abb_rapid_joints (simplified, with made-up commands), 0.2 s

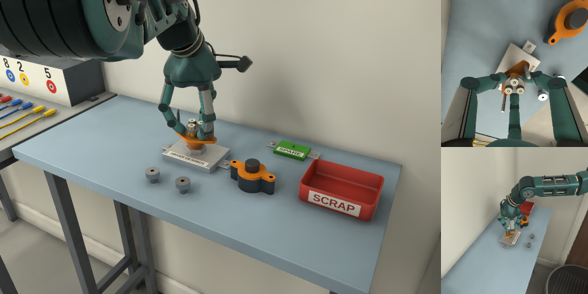R joints -34 18 69 -18 -50 -151, 480 234 70, 0 0 -100, -98 -20 0, 36, tips 0 -26 152, 22 13 152, -23 13 152. Torso joints 831. Base. Camera 54 -204 393, 64 56 -52, 66 -76 -1
MoveAbsJ [-33.6,17.8,68.7,-18.5,-50.0,-150.5], v10, fine, tool0;
g_MoveTo 35.9;
Set_thumb [0.0,-26.2,152.0];
Set_index [22.4,12.9,152.0];
Set_middle [-23.2,13.4,152.2];
Set_torso [831.4];
Set_base [0.0,0.0,0.0];

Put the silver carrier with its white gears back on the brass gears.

MoveAbsJ [-33.7,17.8,68.7,-18.5,-50.0,-150.5], v10, fine, tool0;
g_MoveTo 43.9;
Set_thumb [0.0,-30.5,152.0];
Set_index [26.0,14.7,151.9];
Set_middle [-26.6,15.1,152.2];
Set_base [-0.1,0.0,0.0];
